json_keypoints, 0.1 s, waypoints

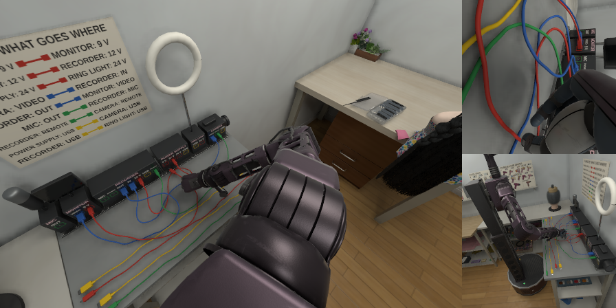R 418 -290 35, 57 -30 -77, 51 86 4, 3, tips 13 28 103, 13 50 104, 5 36 62, -8 34 55, -18 33 49. Base. Head -59 52. Camera 88 -68 697, 31 -53 -79, -86 -51 0
{"arm": {"points": [349.7, -253.6, 127.2, 411.8, -299.8, 34.8, 423.4, -280.2, 35.6], "thumb": [12.7, 28.0, 103.3], "index": [13.2, 50.3, 104.3], "middle": [5.4, 36.5, 61.7], "ring": [-8.3, 33.5, 54.7], "little": [-17.8, 33.0, 49.1]}, "base": [0.0, 0.0, 0.000], "head": [-1.038, 0.908]}

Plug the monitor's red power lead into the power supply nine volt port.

{"arm": {"points": [363.1, -260.0, 103.6, 423.9, -308.2, 11.1, 437.9, -284.6, 12.0], "thumb": [12.7, 25.3, 104.2], "index": [12.2, 54.2, 105.3], "middle": [5.6, 36.6, 61.7], "ring": [-8.1, 33.6, 55.2], "little": [-18.1, 33.0, 49.6]}, "head": [-1.026, 0.909]}
